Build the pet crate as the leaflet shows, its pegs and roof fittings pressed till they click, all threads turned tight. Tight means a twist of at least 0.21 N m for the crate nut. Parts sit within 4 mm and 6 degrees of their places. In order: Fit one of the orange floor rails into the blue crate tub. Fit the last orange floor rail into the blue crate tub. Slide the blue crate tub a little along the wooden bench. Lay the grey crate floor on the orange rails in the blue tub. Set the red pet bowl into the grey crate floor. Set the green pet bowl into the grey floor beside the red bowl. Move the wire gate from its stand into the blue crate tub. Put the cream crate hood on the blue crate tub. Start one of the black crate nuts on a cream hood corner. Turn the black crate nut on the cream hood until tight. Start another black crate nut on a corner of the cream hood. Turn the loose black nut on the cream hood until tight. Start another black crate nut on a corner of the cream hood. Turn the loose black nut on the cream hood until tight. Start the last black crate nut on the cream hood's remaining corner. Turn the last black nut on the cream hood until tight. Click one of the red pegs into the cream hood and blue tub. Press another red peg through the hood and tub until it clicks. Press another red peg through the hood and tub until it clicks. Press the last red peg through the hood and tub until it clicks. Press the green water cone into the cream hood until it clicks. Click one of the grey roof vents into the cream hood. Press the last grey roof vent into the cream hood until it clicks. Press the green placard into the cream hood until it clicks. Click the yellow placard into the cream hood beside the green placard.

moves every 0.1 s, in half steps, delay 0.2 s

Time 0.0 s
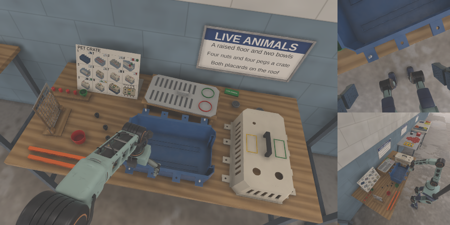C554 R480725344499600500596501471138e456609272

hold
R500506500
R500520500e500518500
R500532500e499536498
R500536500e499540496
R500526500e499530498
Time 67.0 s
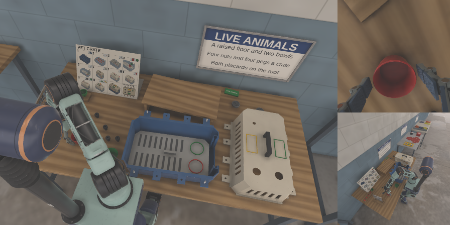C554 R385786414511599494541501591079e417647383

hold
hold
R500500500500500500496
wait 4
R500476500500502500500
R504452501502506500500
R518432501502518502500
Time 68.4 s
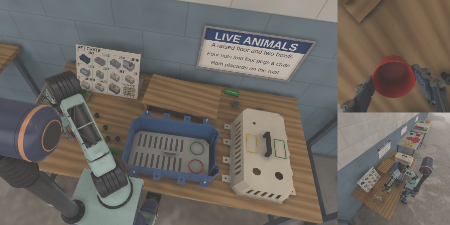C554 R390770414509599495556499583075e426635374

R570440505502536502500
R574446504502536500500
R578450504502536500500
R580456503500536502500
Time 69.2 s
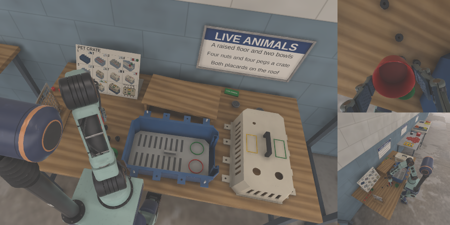C554 R422747416503600495591499541075e446620356

R581476497500534502500
R566486496500528500500
R546494493500518498500
R522498496500508498500
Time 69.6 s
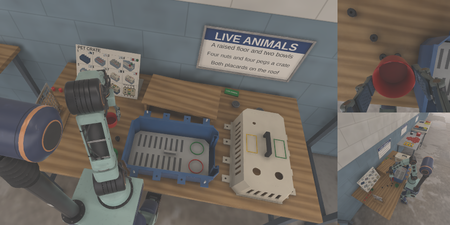C554 R440741416500600495599501515075e452617350

hold
hold
hold
B499498500
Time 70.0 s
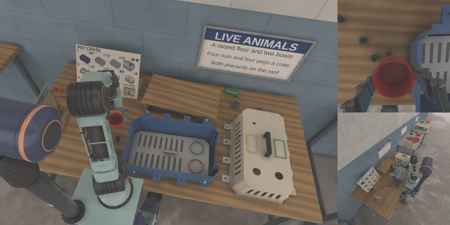C554 R445740415500600495600500510075e453617349

B500493500
B500485500
R502500502 B500477500
R502500500500500502500 B500472500
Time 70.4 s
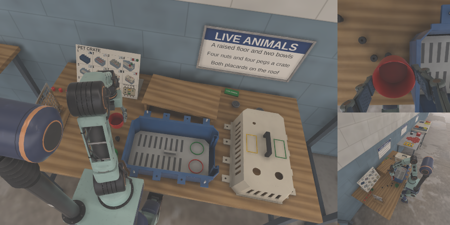C554 R446740415501600495600500510075e456617349

B501470500
B501469500
B501471500
B500475501
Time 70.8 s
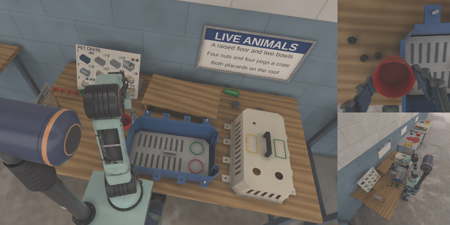C554 R459740413500600495600501510075e469617347

B500481501
B500488500
hold
hold
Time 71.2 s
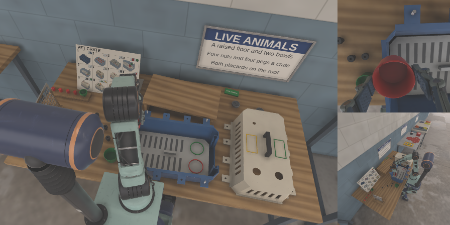C554 R469740411500600495599501510075e478617345

R502500500500502500500 B500500500
R521506492500508500500
R544512484500518502500
R562518474500528502500
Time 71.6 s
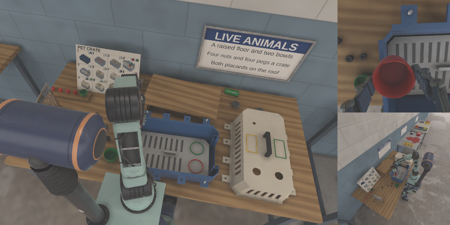C554 R470740411500600495600501509075e478617345

R576524470500534502500
R583526466500536502500
R583524466498538500500
R583524464498538500500
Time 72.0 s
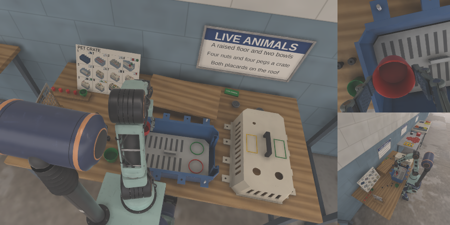C554 R485745405497600496599503487075e482616343

R582524462498536500500
R582524462498536500500
R581524463498536500500
R580526461496538501500
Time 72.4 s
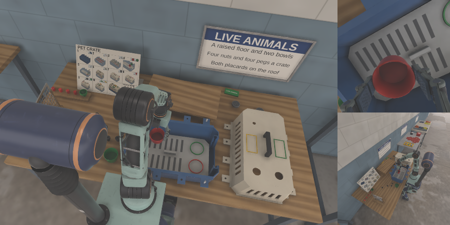C554 R503751397494600496591504459075e486617344

R580528459496538501500
R580528461498536500500
R580526459498536500500
R580526459496536501500
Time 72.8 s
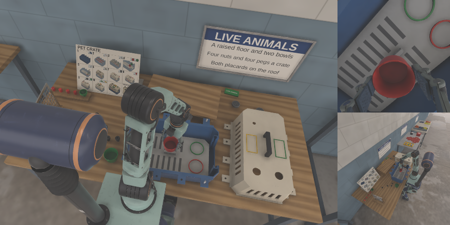C554 R521757389491600496575504434075e493619350

R580528461496536501500
R580530461496538501500
R574528462496536501500
R563528468496530501500
